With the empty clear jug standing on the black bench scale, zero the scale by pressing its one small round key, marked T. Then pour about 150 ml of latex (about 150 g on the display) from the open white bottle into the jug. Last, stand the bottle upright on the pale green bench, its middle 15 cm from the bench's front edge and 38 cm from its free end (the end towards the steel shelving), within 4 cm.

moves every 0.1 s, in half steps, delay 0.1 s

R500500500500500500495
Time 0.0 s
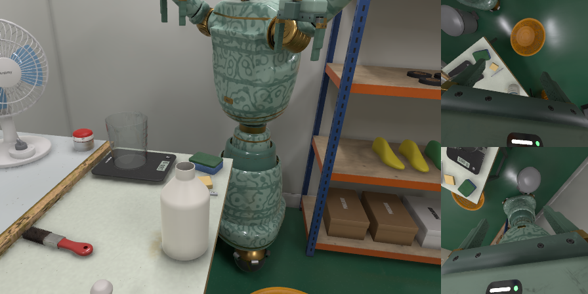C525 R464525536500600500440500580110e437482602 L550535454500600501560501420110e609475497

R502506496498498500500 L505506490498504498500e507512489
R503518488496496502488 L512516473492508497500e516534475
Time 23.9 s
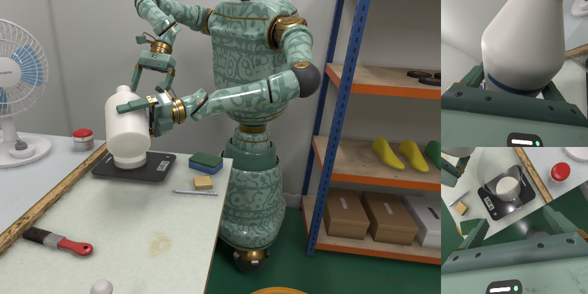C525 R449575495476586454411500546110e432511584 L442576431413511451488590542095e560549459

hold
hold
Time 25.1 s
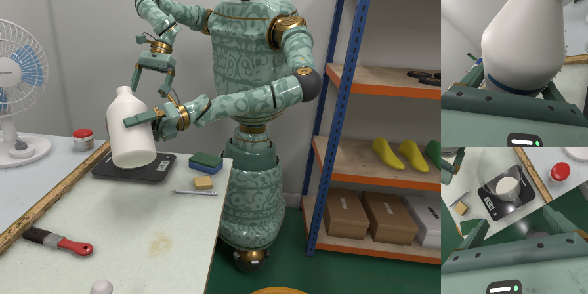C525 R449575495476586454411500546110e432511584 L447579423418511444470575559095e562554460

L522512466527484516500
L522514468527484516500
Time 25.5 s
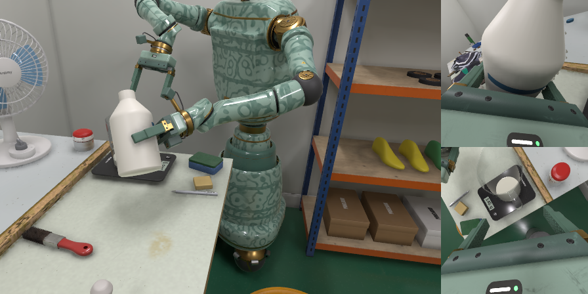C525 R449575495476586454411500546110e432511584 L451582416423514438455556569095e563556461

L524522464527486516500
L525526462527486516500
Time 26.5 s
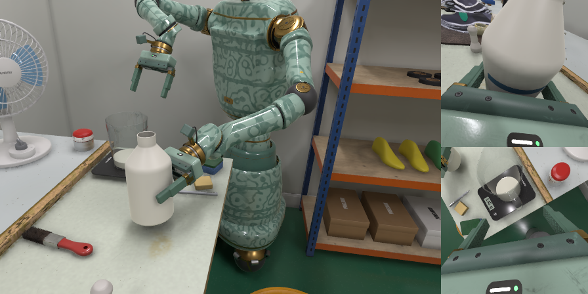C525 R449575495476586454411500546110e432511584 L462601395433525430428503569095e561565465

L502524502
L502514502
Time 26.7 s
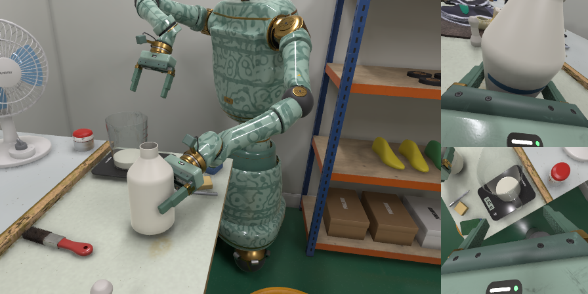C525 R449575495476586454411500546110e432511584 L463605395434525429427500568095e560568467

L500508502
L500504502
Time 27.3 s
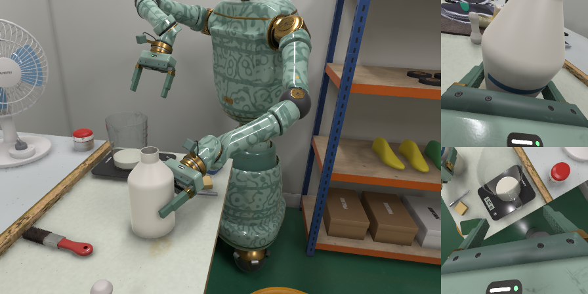C525 R449575495476586454411500546110e432511584 L463607395434525429427500568095e559569467

hold
hold
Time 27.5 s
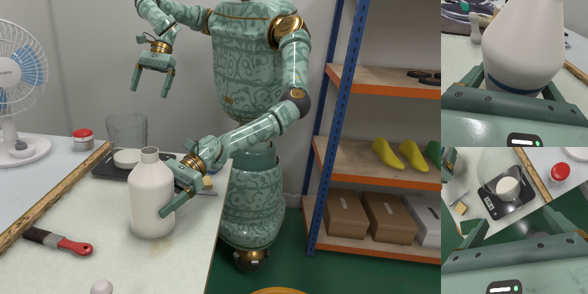C525 R449575495476586454411500546110e432511584 L463607395434525429427500568095e559569468

L500498500500500500500
hold
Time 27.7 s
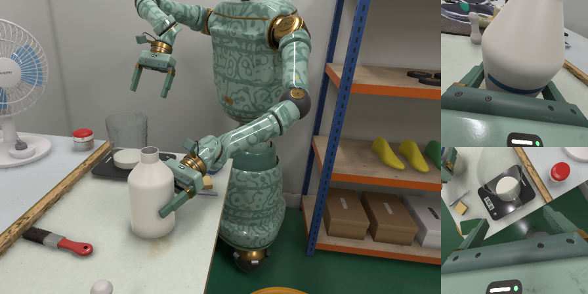C525 R449575495476586454411500546110e432511584 L463607395434525429427500568095e559570468

hold
hold
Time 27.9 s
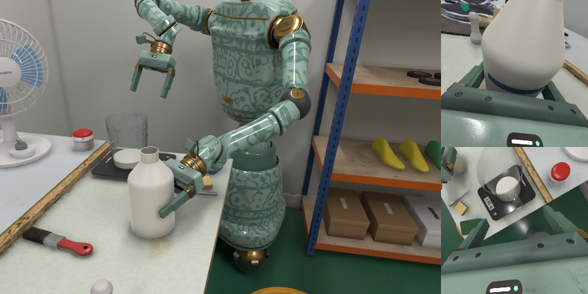C525 R449575495476586454411500546110e432511584 L463607395434525429427500568095e559569467

hold
hold
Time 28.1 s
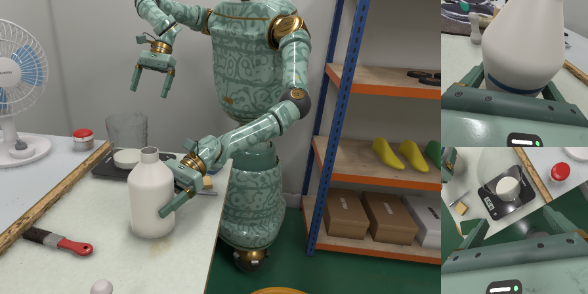C525 R449575495476586454411500546110e432511584 L463607395434525429427500568095e559569467

hold
hold
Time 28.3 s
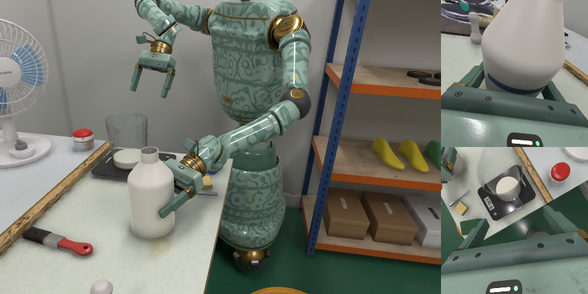C525 R449575495476586454411500546110e432511584 L463607395434525429427500568095e559569467

hold
L500498502500500500515
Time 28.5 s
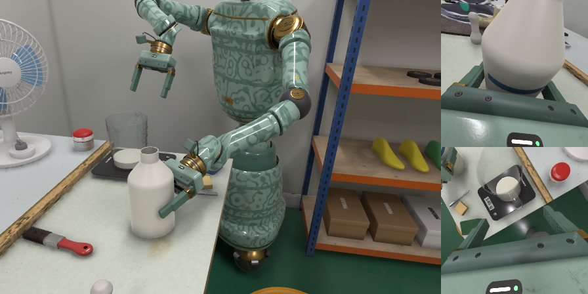C525 R449575495476586454411500546110e432511584 L463607395434525429427500568095e559569467

hold
hold
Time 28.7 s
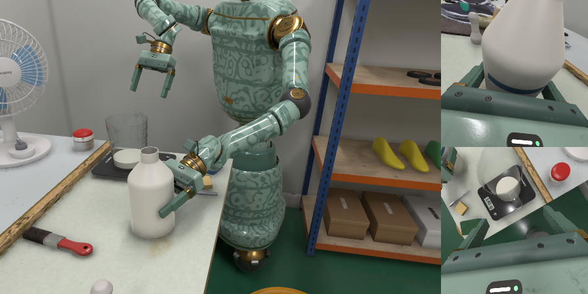C525 R449575495476586454411500546110e432511584 L463607395434525429427500568103e559569467

hold
R500498502 L506500506
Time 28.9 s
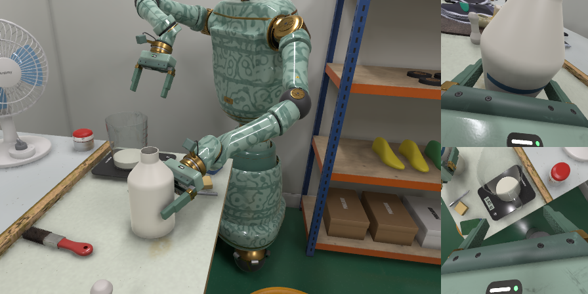C525 R449575495476586454411500546110e432511584 L463607395434525429427500568110e559569467

R502492506 L519500519
R505484510 L535498538
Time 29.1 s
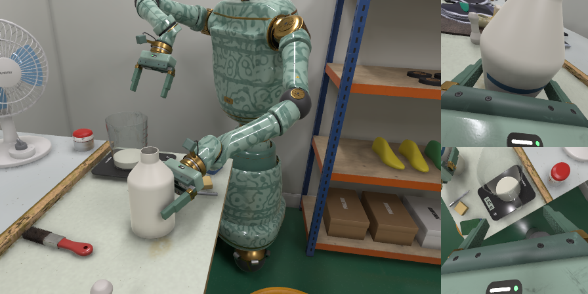C525 R449575495476586454411500546110e432511584 L463607395434525429427500568110e560569467

R509476511 L552492557
R509472513 L563484566
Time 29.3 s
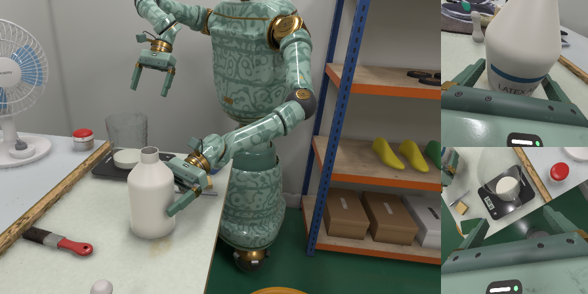C525 R449574496476586454411500546110e432510585 L467607399434525429427500568110e565569467

R509470515 L563472568500502500500
R509472517 L556460562
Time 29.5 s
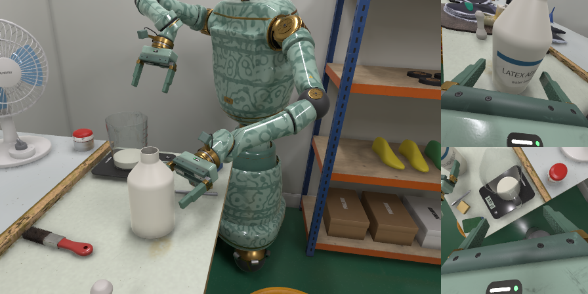C525 R450571497476586454411500546110e432508586 L473606406434525429427500568110e574568467

R507474516 L550450553
R507478512 L539450541
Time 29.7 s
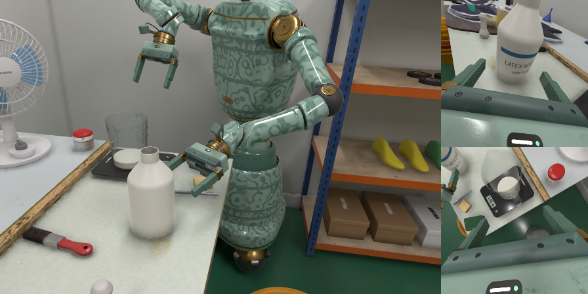C525 R451568499476586454411500546110e432506588 L480602412434526429427500568110e583565467

R505484508 L526462530
R502492506 L515478519
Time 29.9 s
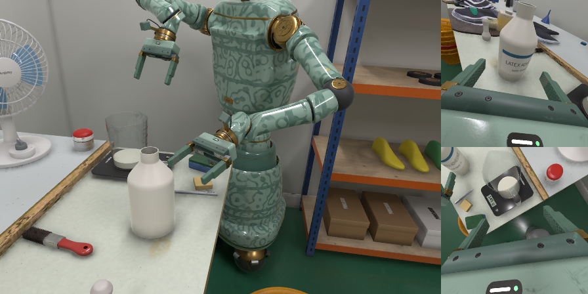C525 R451565500476586454411500546110e432504589 L484597417434526429427500568110e589560466

R502496502
hold
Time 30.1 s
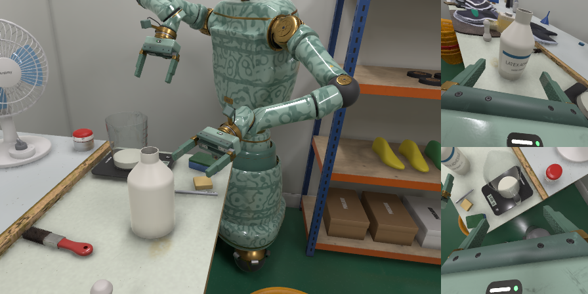C525 R451564500476586454411500546110e432503589 L486595419434526430427500568110e591558466

L500498500
hold
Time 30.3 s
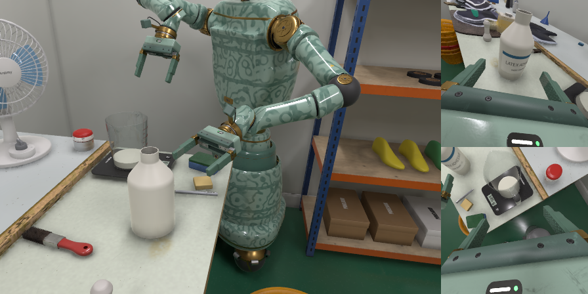C525 R452564500476586454411500546110e432503589 L486595419434526430427500568110e591558466

hold
hold
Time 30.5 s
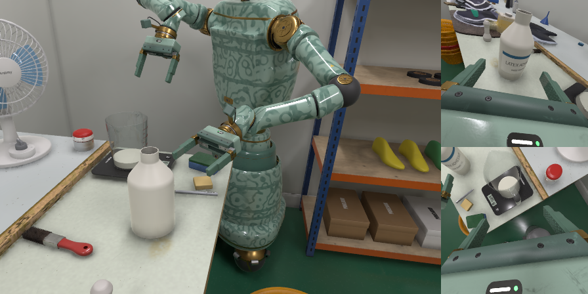C525 R452564500476586454411500546110e432503589 L486594419434526430427500568110e591558466

hold
hold
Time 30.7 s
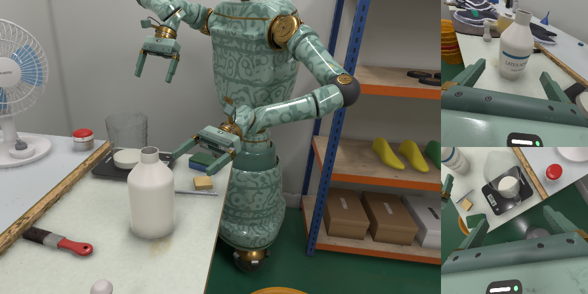C525 R452564500476586454411500546110e432503589 L486594419434526430427500568110e591558466

hold
hold
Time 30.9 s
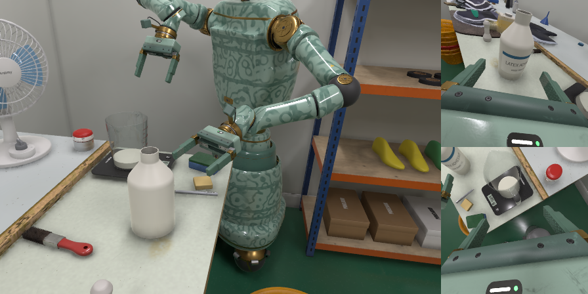C525 R452564500476586454411500546110e432503589 L486594419434526430427500568110e591558466

hold
hold
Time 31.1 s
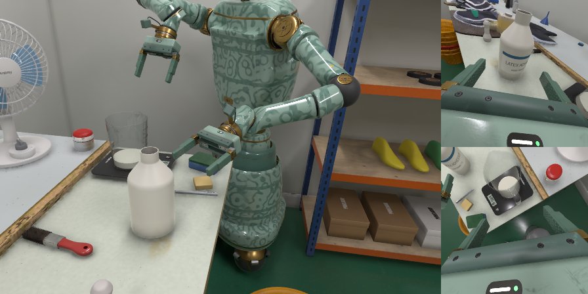C525 R452564500476586454411500546110e432503589 L486594419434526430427500568110e591558466

hold
hold
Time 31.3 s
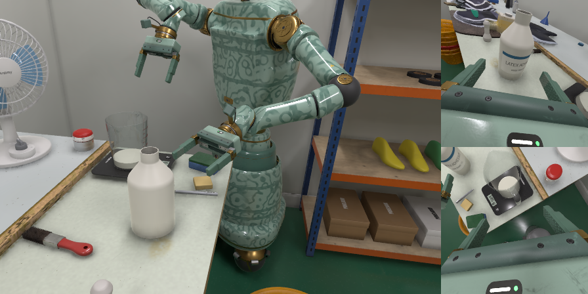C525 R452564500476586454411500546110e432503589 L486594419434526430427500568110e591558466

hold
hold
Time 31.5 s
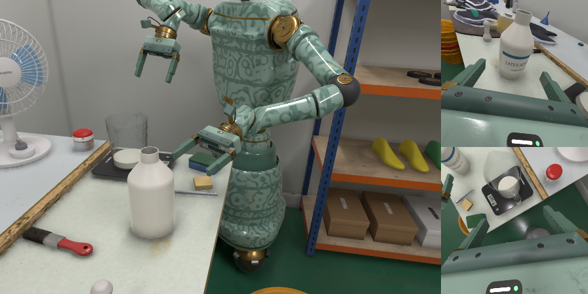C525 R452564500476586454411500546110e432503589 L486594419434526430427500568110e591558466

hold
hold
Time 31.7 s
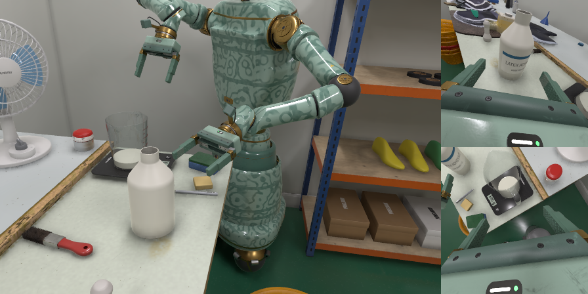C525 R452564500476586454411500546110e432503589 L486594419434526430427500568110e591558466

done
